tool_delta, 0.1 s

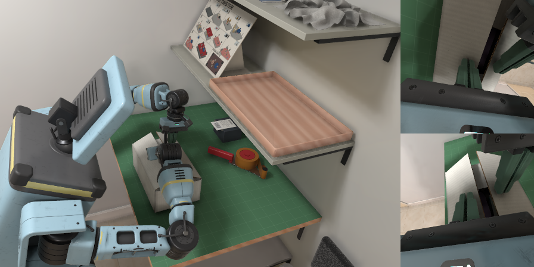R -118 865 1084, -32 57 76, 92 0 39, 3. L -59 866 1126, -8 97 -22, -87 -18 -46, 2. Base. Camera 1861, 4 58 82, 100 -7 0

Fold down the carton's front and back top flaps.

R519478475499500501503 L502485465507518502504 B500500500
